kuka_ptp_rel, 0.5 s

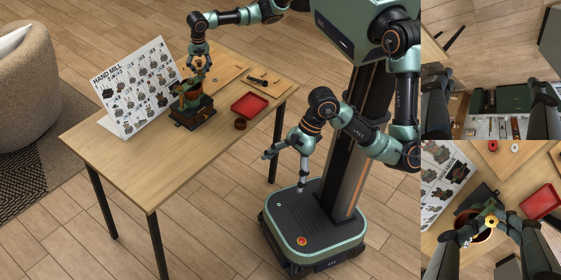R joints 5 37 93 37 -97 -165, 440 -439 218, 0 0 -100, -97 23 0, 17, tips 0 -18 146, 12 15 146, -12 16 147. L joints 7 36 133 31 -108 -58, 470 333 410, 44 8 -89, -18 98 0, 126, tips 0 75 145, 12 -74 147, -12 -74 147. Torso joints 920. Base. Camera 937 993 1382, -24 -64 -73, -93 37 -2

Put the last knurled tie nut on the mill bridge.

R: PTP_REL {A1 -0.03, A2 -0.85, A3 -1.45, A4 -0.95, A5 1.17, A6 -0.90}
R: GRIP(1.9)
L: PTP_REL {A1 0.04, A2 -0.09, A3 -0.03, A4 -0.08, A5 -0.05, A6 -0.07}
